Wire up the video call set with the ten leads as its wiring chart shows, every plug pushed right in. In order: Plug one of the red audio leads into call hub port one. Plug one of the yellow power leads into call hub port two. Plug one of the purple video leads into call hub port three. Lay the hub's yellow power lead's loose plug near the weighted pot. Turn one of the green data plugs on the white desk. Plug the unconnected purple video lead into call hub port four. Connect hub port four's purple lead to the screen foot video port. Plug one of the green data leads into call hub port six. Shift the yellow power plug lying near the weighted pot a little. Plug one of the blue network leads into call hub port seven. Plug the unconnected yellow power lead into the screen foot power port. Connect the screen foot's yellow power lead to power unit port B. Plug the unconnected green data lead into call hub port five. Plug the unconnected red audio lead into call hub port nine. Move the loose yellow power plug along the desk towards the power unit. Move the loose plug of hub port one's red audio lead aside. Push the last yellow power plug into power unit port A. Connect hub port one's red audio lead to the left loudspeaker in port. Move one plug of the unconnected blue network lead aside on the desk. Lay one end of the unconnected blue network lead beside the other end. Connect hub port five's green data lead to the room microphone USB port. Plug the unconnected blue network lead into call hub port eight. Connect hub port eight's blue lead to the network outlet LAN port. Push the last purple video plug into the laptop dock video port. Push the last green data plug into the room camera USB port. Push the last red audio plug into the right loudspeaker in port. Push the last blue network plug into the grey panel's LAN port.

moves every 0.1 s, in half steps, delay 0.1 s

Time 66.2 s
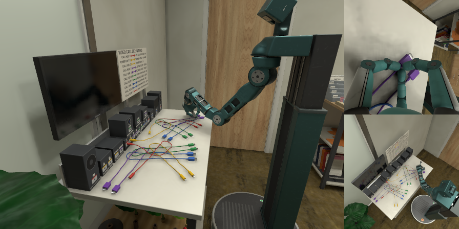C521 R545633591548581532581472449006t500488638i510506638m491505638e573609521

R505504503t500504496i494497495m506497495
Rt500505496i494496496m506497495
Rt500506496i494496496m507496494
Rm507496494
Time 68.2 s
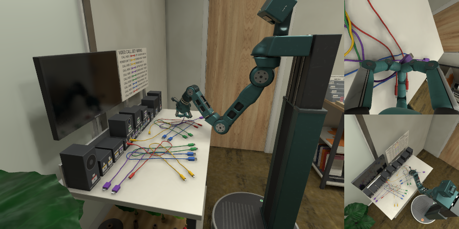C521 R520620558510580560593472522001t500490637i505503634m491505637e572614505

R440500420500446500500
R442500421500446500500
R443502422500448500500
R444502424502448501500
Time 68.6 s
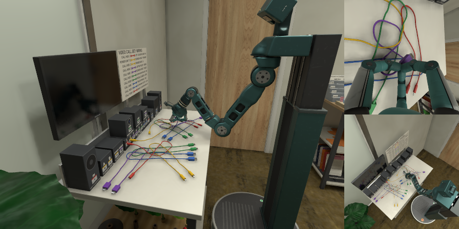C521 R506620540485579559577471557001t500490637i505503634m491505637e572615500

R442504424502448501500
R441506423500446500500
R441506423500446500500
R441508423500446500500
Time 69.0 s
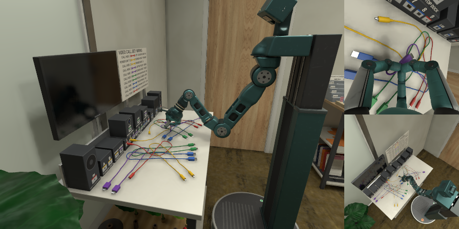C521 R492621522463578550548470582000t500490637i505503635m491505637e569615496

R442510424502446501500
R442510424502446501500t500513490m519489484
R442512424500446500500
R441512427500448500500
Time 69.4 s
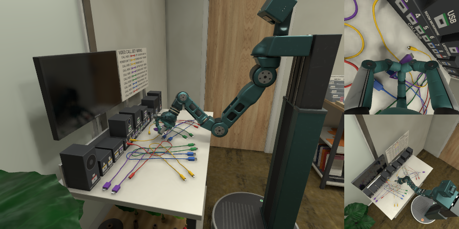C521 R479623505446578532511469594000t500490637i505503635m491505637e565612493

R440514442500456500500t500514489m519489483
R440516458500468500500i486492487
R444514483500482500500
R450512501
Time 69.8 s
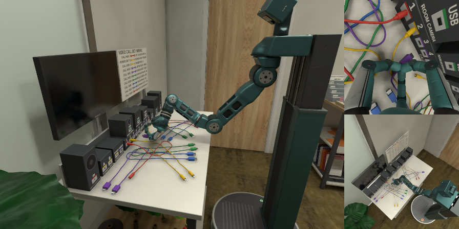C521 R465626493439578516483468593000t500490637i505503635m491505638e556607492

R464510509499498502500
R477506506
R489502503t500512490i487493489m517490485
R497500501t500510492i490494492m515492488
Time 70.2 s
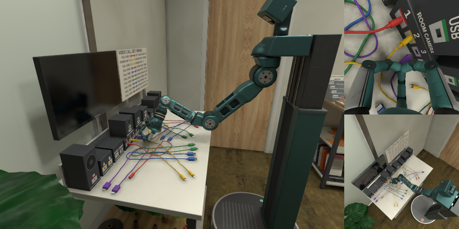C521 R458628494438577514482468593000t500490637i505503635m491505638e551602493

hold
hold
hold
R490496502491504500500
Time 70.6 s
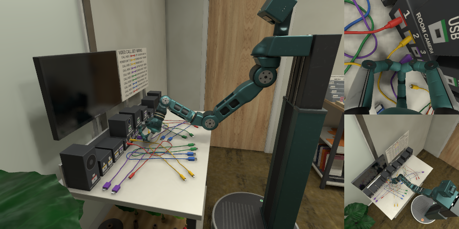C521 R458628494438577514482468593001t500490637i505503635m491505638e551602493

R482492504484508501500
R484494505488506501500
R492500503
R495502502
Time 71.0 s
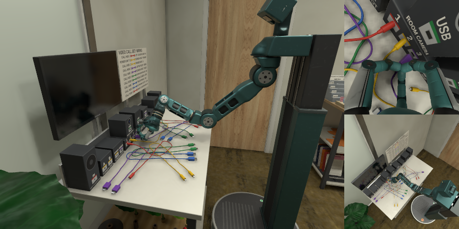C521 R455627495439578511485476596001t500490637i505503635m491505638e549600495

R495504504
R497504505
R495502504
R495500502
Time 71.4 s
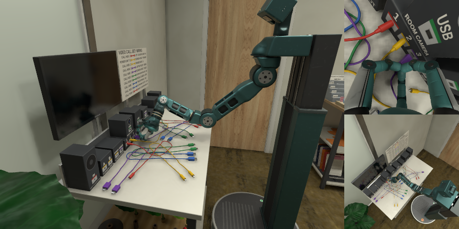C521 R454628496439578511485475596001t500490637i505503635m491505638e549599495

R493498501
R494498499t500512491i488493490m516491486
Rt500513490i487492489m518490485
Rt500514489i486492487m519489483
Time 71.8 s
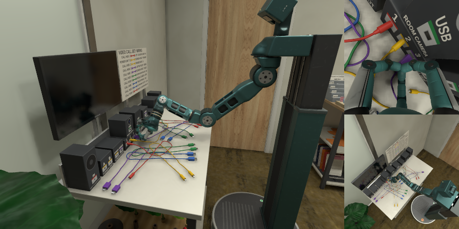C521 R453628496439578511485476596001t500490637i505503635m491505638e548599496

hold
Rt500515488i484491485m521488481
R496498500t500516487i483490484m522488479
R495496502
R492498503
R489498503
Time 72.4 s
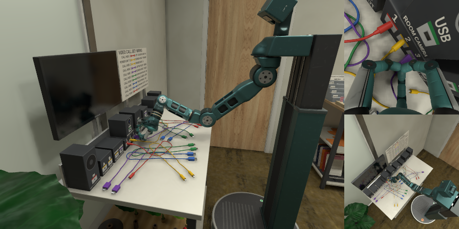C521 R453628496439578511485476596000t500490637i505503635m491505638e548598496

R487498504
R485500503
R482500504
R479498505
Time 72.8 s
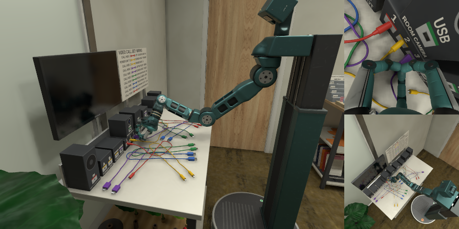C521 R453628496439579510485476596000t500490637i505503635m491505638e547597496

R477496506
R479500505
hold
R482496504501500503500
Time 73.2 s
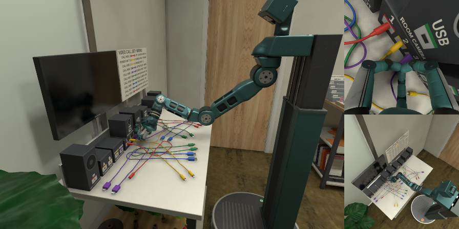C521 R452628496440579510485476596000t500490637i505503635m491505638e546596496

hold
hold
R489498503t500514488i485492486m520489481
R495498502t500505494i495497494m510494490
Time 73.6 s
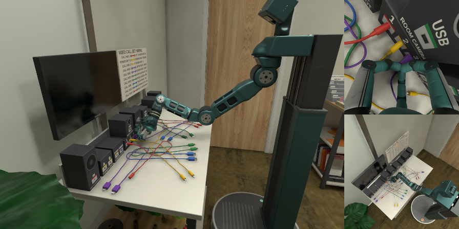C521 R452628496440579510484476596000t500490637i505503635m491505638e546596496

R496498500t500495499i507504500m497502497
Rt500491500i511507502m492504499
R497496501t500491501m491505500
Rt500493501
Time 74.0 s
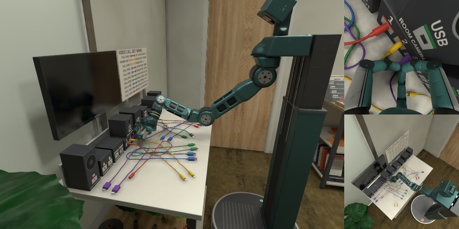C521 R451628496439578511485475596009t500486636i510506634m489506635e546597496

Rm498501501
Ri503502501
Rt500499500i503502501
R501498498
R505492498i504502501
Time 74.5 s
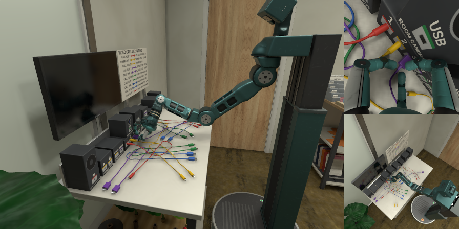C521 R451627496439578511485475596021t500480636i515508636m483510637e546597496

R515482497t500500501i503502502
R529472492i501501501
R546462490t500502500i499499500
R561454486
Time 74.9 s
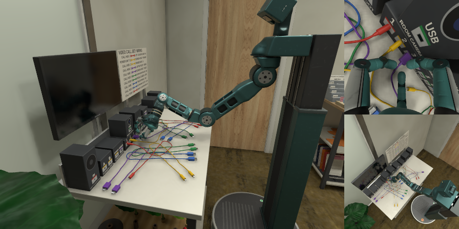C521 R455623495438578511485475596024t500480637i518510637m483510637e548599496

R564454488504498505500t500497499i502501499m497502499
R556464491511494514500t500496500
R545476496519488523500m497502500
R530486502529484531500
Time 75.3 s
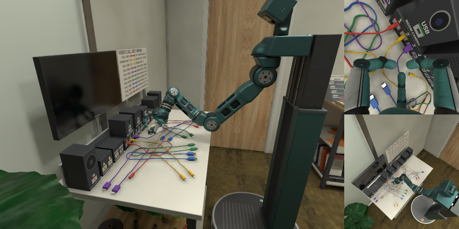C521 R467614493434574512485471594026t500478636i518511636m482511636e555605494

R522490505535482533500
R520494506536480532500
R518494509537480528500
R517496511541480525500
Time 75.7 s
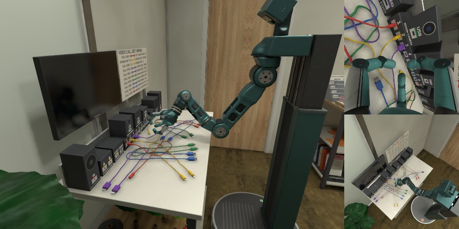C521 R473611494417553517482445582029t500477637i519511636m480511636e567614491

R515496510543480522500
R513498509543480517500
R511498510544480516500
R509500509546480515500
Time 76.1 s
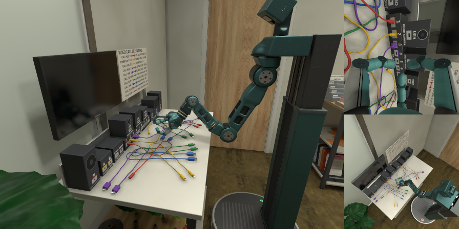C521 R476609496407533517482420557029t500477637i519511636m480512636e576619489

R510500512548480511500
R508500511547480508500
R505500512546480506500
R505502512549480505500
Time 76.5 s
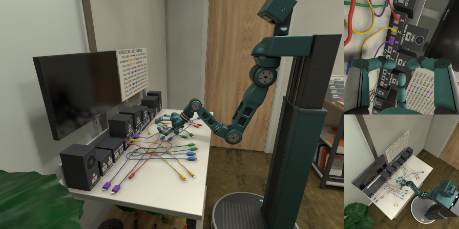C521 R478609498402519510484404523029t500477637i519511636m480512636e583621489

R504502513550480503500
R503502513549482500500
R501504512550482499500
R501506512551480497500
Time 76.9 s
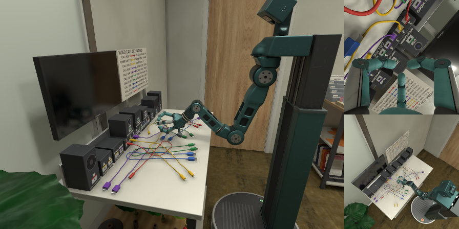C521 R479609501401515502485403483029t500477637i519511636m480512636e586622488

R500504513549482496500
R497504514546482494500
R495506513547482491500
R494506512550482490500
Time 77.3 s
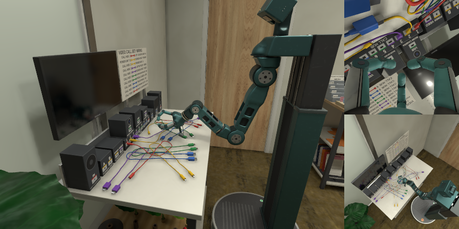C521 R478610503402519493487416447029t500477637i519511636m480512636e586622489

R494508512548482489500
R494508512547482488500
R492508512548484486500
R489508512548484484500
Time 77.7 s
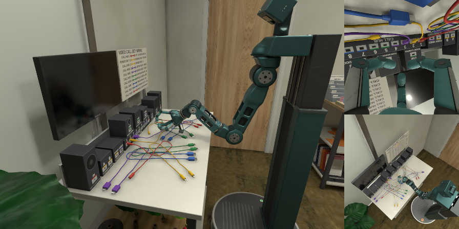C521 R477612506406532488491443419029t500477637i519511636m480512636e583621489

R489508512549482483500
R489508512548482482500
R490510511545484478500
R487512512545484478500
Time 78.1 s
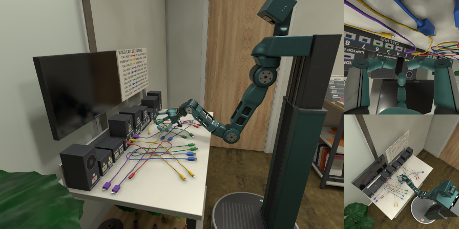C521 R475615509413548491498477403029t500477637i519511636m480512636e579620489

R486512511546484476500
R486512511544486475500
R486512511542486474500
R485512512543484473500
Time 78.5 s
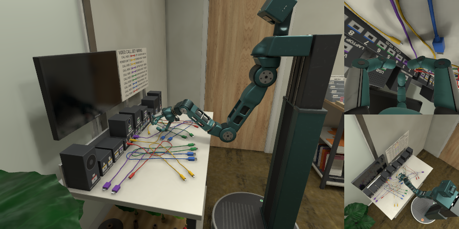C521 R472618512424565500509511401029t500477637i519511636m480512636e573618488

R483512511542484470500
R484514510541486469500
R482514509539486468500
R482514509538486465500
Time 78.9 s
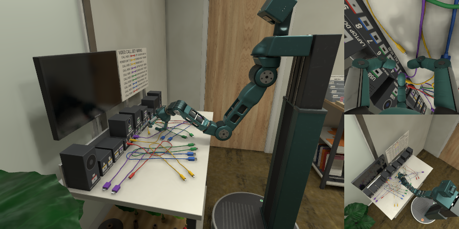C521 R469621515440578515526537411029t500477637i519511636m480512636e567614487

R481514511538486465500
R482516509535486466500
R483514507526488471500
R488510505518492478500
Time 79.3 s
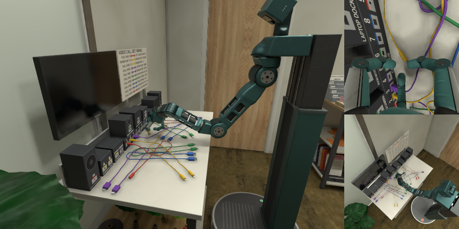C521 R466625518459585533547550427029t500477637i519511636m480512636e559609485

R494504504511496488500
R497502501
hold
hold
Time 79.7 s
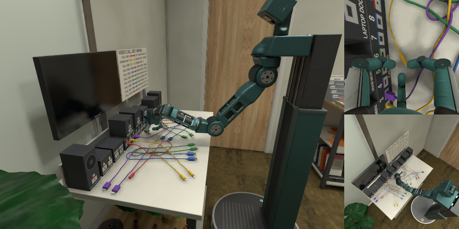C521 R464626519468586539555551434029t500477637i519511636m480512636e555607484

hold
R495508506
R489518512
R488526514
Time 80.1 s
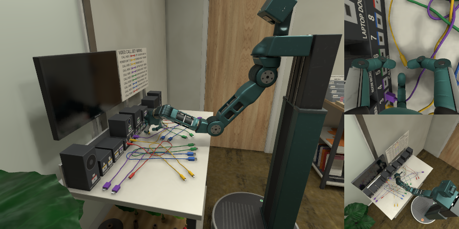C521 R464628519467586539555551434029t500477637i519511636m480512636e555606485

R488530514
R493524510
R498516504t500504500i498499500m502499500
R500510500t500506500i496498500m504497500
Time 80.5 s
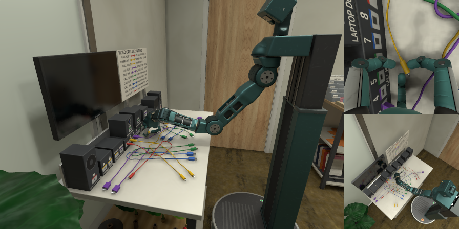C521 R461633522467586539555551434029t500477637i519511636m480512636e555606486

R501506498t500506500
Rt500504500i496498500m504498500
Rt500504500i496498500m504497500
Rt500504500i496498500m504498500
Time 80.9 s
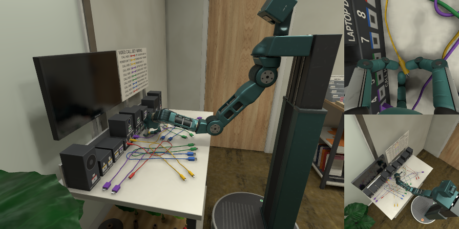C521 R462634522467586539555551434018t500484637i515509636m485509637e555606486

Rt500504500i496498500m504497500
Rt500502498i496498497m503498497
Ri495497495m504498496
hold
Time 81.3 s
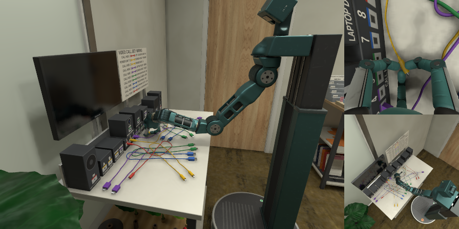C521 R462634522467586539555551434013t500487636i514508637m487507636e555606486

Ri494497496
Rt500501499i494496496m504498498
Rt500502499i493496495
Ri492495495m505498497
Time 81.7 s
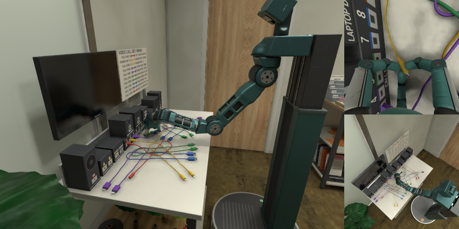C521 R462634522467586539555551434013t500487635i514508636m487507635e555606486

R505496498t500502499i492495494m506497496
R513488497t500502499i491495493m507497495
R525474495i491494492m508496495
R534464495t500502500i490494492
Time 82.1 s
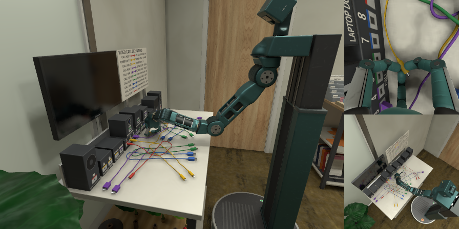C521 R464632521467586539555551434011t500489634i514508636m487507635e556607486

R541460503502504501500i489494492m509496494
R545462518500508500500i489494491m510495493
R546472546500516500500t500502499i488493490m510495493
R547480571500524500500i487493489m511495492
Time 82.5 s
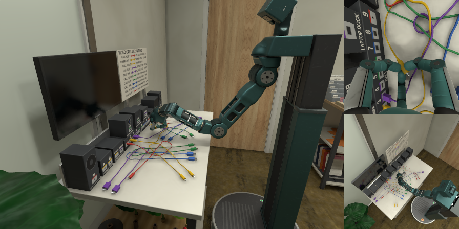C521 R473624524468586541552552432010t500489634i514508636m488507635e560610486

R548486585501530498500t500503499i486492489m512495492
R548488594501532498500t500503499i486492488m513494491
R545492597500532500500i485492487m513494490
R545494597500532500500i485492487m514494490
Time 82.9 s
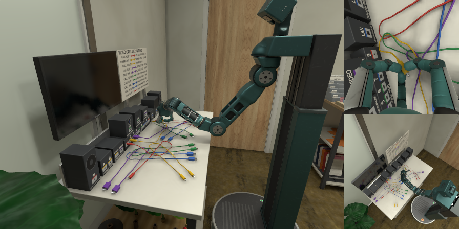C521 R484621543478586547535552422009t500490633i513508636m488507635e561610492

R541498595501532498500t500503499i484491486m515494489
R539500594501532498500i483491485m515493488
R537504595500532500500t500504498i483491484m516493487
R536504597502532501500i482491484m516493487
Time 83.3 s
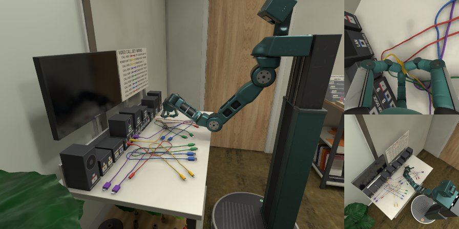C521 R494621564491586550516551415009t500490633i513508636m488507635e559608500

R535508599500530500500i482491484m516493488
R534512600500530500500t500503499i482491484m516494488
R532514600502532501500i482491484m516494487
R529516593502530501500i482491483m516494487
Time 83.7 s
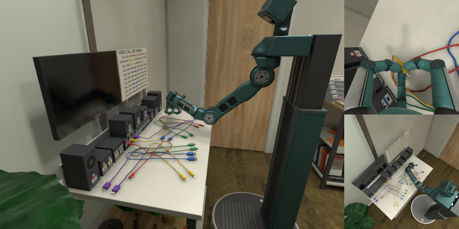C521 R502623586502586551495551414009t500491633i513508636m488507635e556602511

R523520582501526498500i482491483m516494487
R518526570501522498500i482491483m516494487
R511530544500514500500i482491483m517494487
R506532519t500503500i482491483m517494487
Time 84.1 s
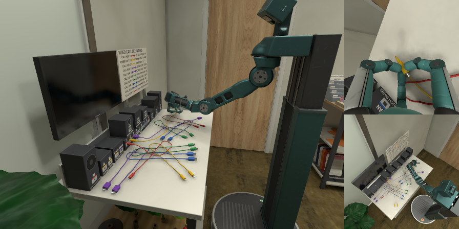C521 R507628603512586550480551417009t500491633i513508636m488507635e551590522

R502526505i482492483m517494487
R500518500502500501500i482491483m517494487
Rt500502500i481491482m517494487
Ri481491482m517495487
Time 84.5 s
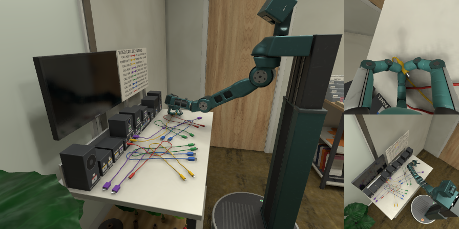C521 R507633604513586550478552417009t500491633i513508636m488507635e551588524

R500502500i481492482m517495486
R500502500i481492482m517495486
Rt500508495i483490487m516491488
hold
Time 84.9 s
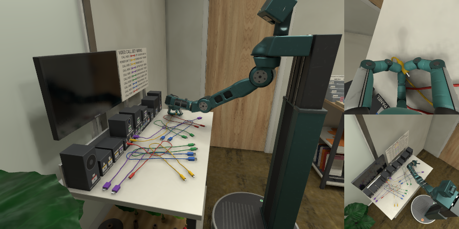C521 R507633604513586550478552417009t500491633i513508636m488507635e551588524

hold
Rt500501499i489493490m511494491
Rt500490504i499499496m500500496
Rt500482508i506504500m493504500
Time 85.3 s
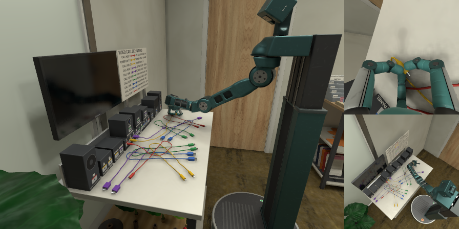C521 R507633604513586550478552417006t500495629i513507637m488507636e551588524

Rt500483507i508505500m491505501
Rt500490503i508505501m492505502
Rt500497500i504502501m496502501
Ri501500500
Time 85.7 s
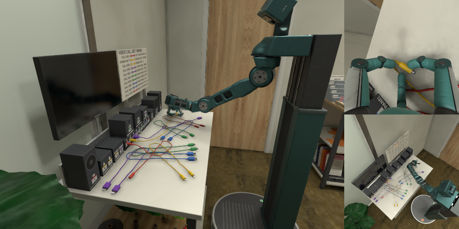C521 R507633604513586550478552417030t500476637i520512636m480511636e551588524

hold
Rt500501500
hold
hold
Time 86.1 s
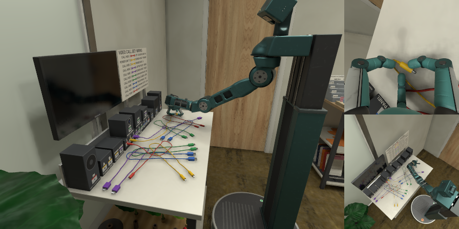C521 R507633604513586550478552417030t500477636i521512636m480512636e551588524

R500498500
R498492499
R499482497
R498470490
R497462483m501500500
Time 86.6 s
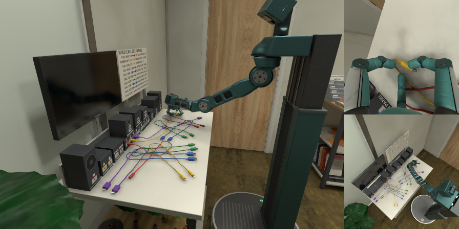C521 R507631604513586550478552417031t500477637i521512636m479512636e551588524

R496466482
R495476484
R497488489
hold
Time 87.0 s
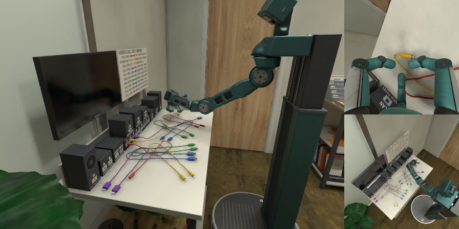C521 R506624601513586550478552417030t500477637i521512636m480512636e551590522

hold
hold
hold
R505492489500494500500t500497500i502501500m498501500
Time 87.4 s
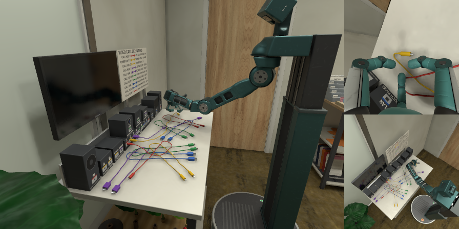C521 R506624600513586550478552417030t500477637i521512636m480511636e551590522

R512484477500486500500
R521476459500478500500t500498500m498501500
R530468446500470500500
R536466433500462500500
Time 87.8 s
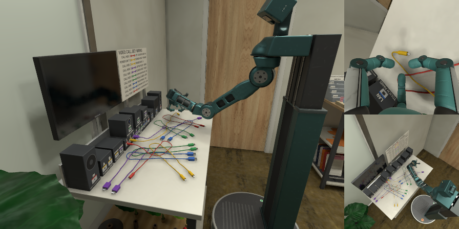C521 R508621595508586551487552415034t500474637i522513636m478512636e556598518

R540468422500454500500
R545472413500450500500
R548478410501448498500
R547488412499448497500
